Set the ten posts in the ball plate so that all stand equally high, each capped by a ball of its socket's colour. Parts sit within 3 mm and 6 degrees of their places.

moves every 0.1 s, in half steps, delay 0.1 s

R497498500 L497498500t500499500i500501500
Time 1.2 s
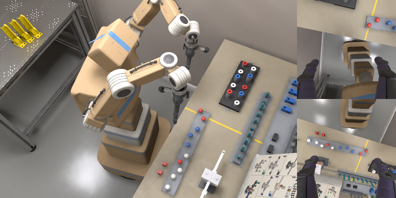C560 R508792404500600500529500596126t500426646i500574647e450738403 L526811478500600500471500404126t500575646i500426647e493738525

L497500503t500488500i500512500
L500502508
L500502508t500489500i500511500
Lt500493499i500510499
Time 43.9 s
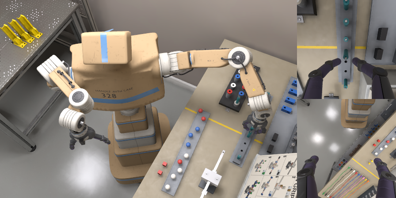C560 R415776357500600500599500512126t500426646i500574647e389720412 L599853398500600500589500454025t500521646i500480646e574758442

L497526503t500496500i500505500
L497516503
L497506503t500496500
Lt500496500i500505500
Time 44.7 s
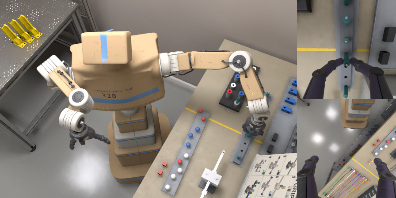C560 R415776357500600500599500512126t500426646i500574647e389720412 L599860398500600500589500454012t500515646i500486647e575762441

L497464506t500485493i500524488
L498440516t500480490i500530483
L502422534
L506426565t500480490i500529484
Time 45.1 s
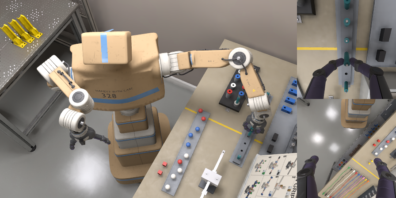C560 R416776357500600500599500512126t500426646i500574647e389720412 L599853399500600500589500454009t500514645i500488646e574758444

L510444592
L509462609e493474583
L509472615503500500500e483468579
L508474616e479470577
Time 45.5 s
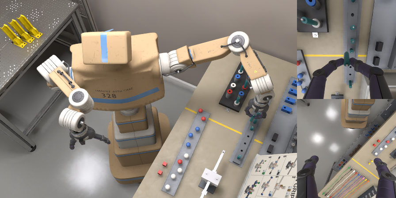C560 R416776357500600500599500512126t500426646i500574647e389720412 L601841416500600499589499454008t500513645i500488646e574753461

L508476616
L510476616
L511478614
L511476611e469486554
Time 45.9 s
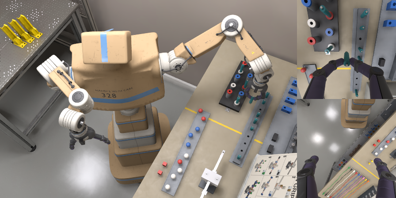C560 R415776357500600500599500512126t500426646i500574647e389720411 L604837440500600499589500454008t500513645i500488646e568747478

L511476611e469488549
L511476614e469486543
L509474615
L509474612
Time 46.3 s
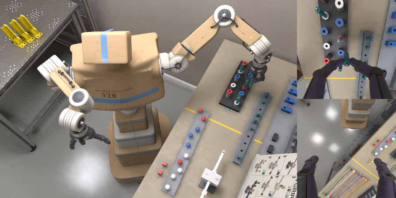C560 R416776357500600500599500512126t500426646i500574647e389720411 L606833464500600499589500454008t500513645i500488646e560743490

L511476611
L512476612
L512478612
L509488604
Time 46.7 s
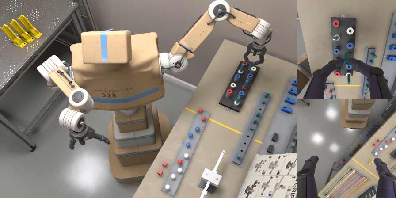C560 R415776357500600500599500512126t500426646i500574647e389720411 L609828488500600499589500454008t500513645i500488646e555741495

L508506596
L506540577
L504572554
L502584531
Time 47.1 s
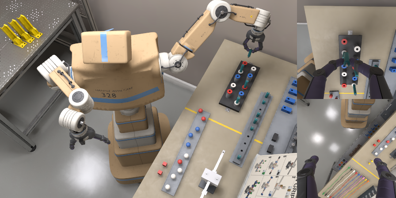C560 R415776357500600500599500512126t500426646i500574647e389720411 L611830507500600499589500454008t500513645i500488646e556744498

L500574514
L498552504
L497530500
L497512500
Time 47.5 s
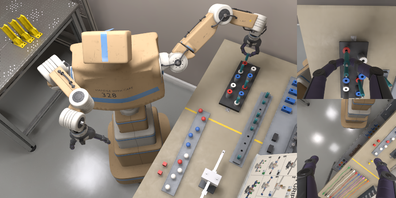C560 R416776357500600500599500512126t500426646i500574647e389720411 L612846512500600500589500454008t500513645i500488646e559754502

L499504501
hold
hold
hold
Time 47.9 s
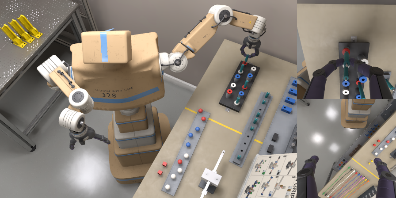C560 R415776357500600500599500512126t500426646i500574647e389720411 L612848512500600500589500454008t500513645i500488646e560755502

L496496501
hold
L496498501
L494502500
L494506500
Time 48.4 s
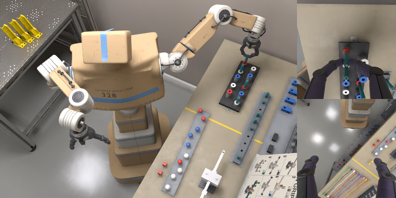C560 R415776357500600500599500512126t500426646i500574647e389720411 L612848512500600500589500454008t500513645i500488646e559755502

L496508501
L497508500
L499506501
L499506501
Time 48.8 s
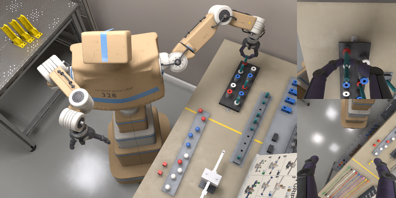C560 R415776357500600500599500512126t500426646i500574647e389720411 L611851511500600500589500454008t500513645i500488646e560756503

L497506500
L496506501
L496506501
L497506503
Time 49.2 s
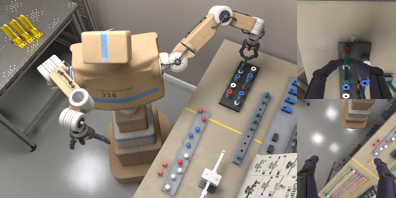C560 R415776357500600500599500512126t500426646i500574647e389720411 L611853511500600500589500454008t500513645i500488646e560757503

hold
hold
L497496500
hold
